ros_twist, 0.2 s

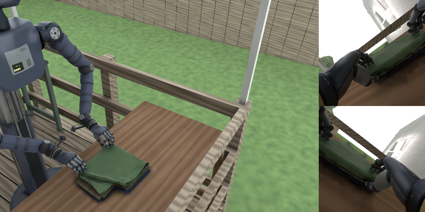R 448 -41 57, 64 9 -77, 76 7 64, 39, tips 15 20 124, 21 74 125, 4 74 125, -13 75 122, -28 77 109. L 447 158 57, 63 -14 -76, -75 12 -65, 39, tips 15 -20 124, 21 -74 125, 4 -74 125, -13 -74 122, -28 -76 109. Base. Camera 1322 -720 1224, -42 69 -59, 85 53 2

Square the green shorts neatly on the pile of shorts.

right_twist: {linear: {x: -0.015, y: 0.002, z: 0.009}, angular: {x: 0.00, y: 0.00, z: 0.00}}
right_gripper: {position: 0.044}
right_thumb: {thumb_x: 0.000, thumb_y: -0.005, thumb_z: 0.000}
right_index: {index_x: 0.000, index_y: 0.009, index_z: 0.000}
right_middle: {middle_x: 0.000, middle_y: 0.009, middle_z: 0.000}
right_ring: {ring_x: 0.000, ring_y: 0.009, ring_z: 0.000}
right_little: {little_x: 0.000, little_y: 0.007, little_z: 0.000}
left_twist: {linear: {x: -0.017, y: 0.000, z: 0.008}, angular: {x: 0.00, y: 0.00, z: 0.00}}
left_gripper: {position: 0.045}
left_thumb: {thumb_x: 0.000, thumb_y: 0.005, thumb_z: 0.000}
left_index: {index_x: 0.000, index_y: -0.006, index_z: 0.000}
left_middle: {middle_x: 0.000, middle_y: -0.009, middle_z: 0.000}
left_ring: {ring_x: 0.000, ring_y: -0.005, ring_z: 0.000}
left_little: {little_x: 0.000, little_y: -0.006, little_z: 0.000}
cmd_vel: {linear: {x: 0.000, y: 0.000}, angular: {z: 0.00}}
